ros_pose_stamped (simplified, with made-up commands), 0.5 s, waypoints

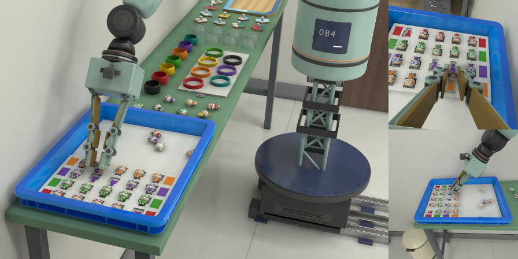R 1082 -474 51, 60 0 -80, 0 -100 0, 21. Camera 2162 67 847, -83 -23 -51, -28 96 3
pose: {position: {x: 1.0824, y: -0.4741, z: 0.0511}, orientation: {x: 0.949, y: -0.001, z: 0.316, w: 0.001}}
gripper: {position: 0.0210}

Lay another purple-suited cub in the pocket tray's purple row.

pose: {position: {x: 1.1217, y: -0.4728, z: 0.0551}, orientation: {x: 0.952, y: -0.005, z: 0.307, w: 0.003}}
gripper: {position: 0.0184}
